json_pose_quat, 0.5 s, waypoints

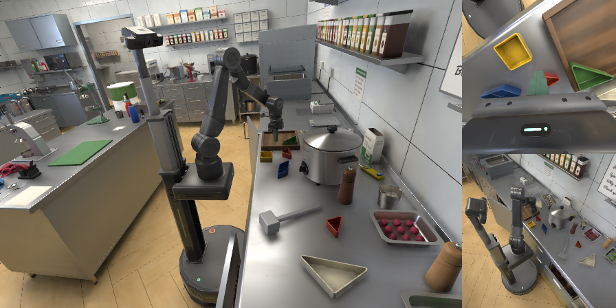R 425 247 113, 0 0 -100, 42 91 0, 0. Base. Camera 398 -993 715, -18 86 -48, 98 14 -11
{"arm": {"position": [0.425, 0.247, 0.113], "rotation": [0.001, -0.216, -0.976, 0.001], "gripper": 0.000}, "base": [0.000, 0.000, 0.000]}

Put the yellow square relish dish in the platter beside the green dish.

{"arm": {"position": [0.369, 0.238, 0.094], "rotation": [0.000, -0.045, -0.999, 0.002], "gripper": 0.020}}
